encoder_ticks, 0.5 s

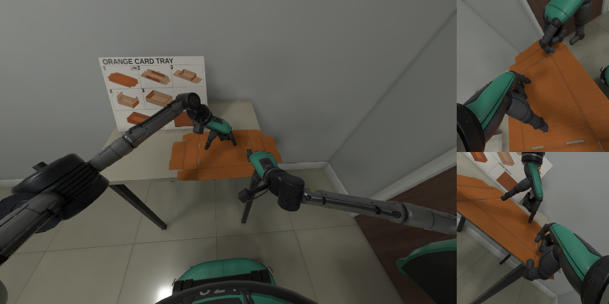R joints 38 62 -71 133 -11 -61 79, 442 -132 26, 38 4 -92, 91 15 38, 27, tips 16 18 106, 16 76 108, 6 44 75, -10 41 66, -22 39 60. L joints 67 15 -62 67 79 -69 -43, 557 -29 38, -2 5 -100, -13 99 5, 72, tips 15 12 123, 15 -106 124, 6 -43 75, -10 -40 66, -21 -39 60. Torso joints 243. Camera 137 -10 491, 64 -8 -76, -10 -99 1
2483,2749,1245,3560,1925,1349,2950,27,16,18,106,16,76,108,6,44,75,-10,41,66,-22,39,60,2814,2221,1343,2807,2944,1265,1563,72,15,12,123,15,-106,124,6,-43,75,-10,-40,66,-21,-39,60,243

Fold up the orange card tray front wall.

2475,2739,1241,3549,1909,1352,2955,28,16,18,106,16,76,108,7,44,74,-10,41,66,-21,39,60,2805,2216,1343,2791,2942,1278,1540,72,15,12,123,16,-106,124,6,-43,75,-10,-40,66,-21,-39,59,243
